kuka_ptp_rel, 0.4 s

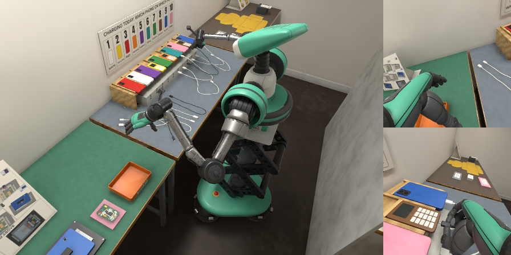R joints 93 57 -92 67 45 -74 122, 650 -535 113, 43 -4 -90, -7 -100 1, 1, tips 17 35 106, 19 57 108, 7 45 63, -10 43 56, -22 42 51. L joints 6 54 33 124 54 -96 36, 435 428 203, 7 -16 -98, -91 -42 0, 96, tips 15 12 123, 21 -106 124, 4 -106 125, -13 -107 122, -28 -104 102. Torso joints 226. Base. Camera -71 1033 1014, 28 -64 -72, -89 -46 6

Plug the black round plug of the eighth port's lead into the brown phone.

R: PTP_REL {A1 0.16, A2 -1.37, A3 0.01, A4 -1.75, A5 0.23, A6 -1.13, A7 -0.23}
